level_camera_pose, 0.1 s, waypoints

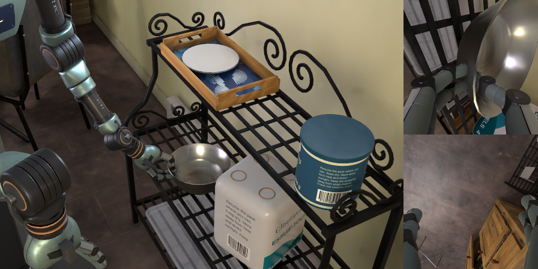R -222 720 515, 0 100 0, 61 0 80, 126, tips 0 -75 146, 12 74 147, -12 74 147. L -100 1185 1305, 65 74 17, 72 -68 16, 0, tips 0 8 145, 12 -9 147, -12 -10 146. Camera 1771, 0 62 79, 100 0 0
R444680379500600500561500580126t500500500i500500500m500500500 L475796576565574517572432516000t500500500i500500500m500500500

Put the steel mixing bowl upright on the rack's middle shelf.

R445680379500600500561500580126 L475796576566573517571432516000t500497499i500503499m500502499
